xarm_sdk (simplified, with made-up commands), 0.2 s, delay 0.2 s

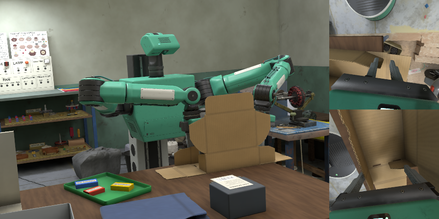R 544 -61 74, 12 0 -99, 99 -11 12, 110. L 527 239 54, -2 -18 -98, 25 95 -18, 32. Base. Camera 2002 -818 472, -91 40 -14, 41 91 -6
right.set_servo_cartesian([543.7, -61.3, 73.9, 173.2, -0.8, 83.9])
right.set_gripper_position(850)
left.set_servo_cartesian([526.8, 239.4, 53.7, -169.7, 1.5, 165.8])
left.set_gripper_position(245)
base.move(0.0, 0.0, 0.0)

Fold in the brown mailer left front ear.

right.set_servo_cartesian([542.0, -61.8, 64.2, 175.6, -0.6, 84.1])
left.set_servo_cartesian([552.0, 176.3, 52.5, -163.6, -0.1, 176.5])
base.move(0.0, 0.1, 0.0)
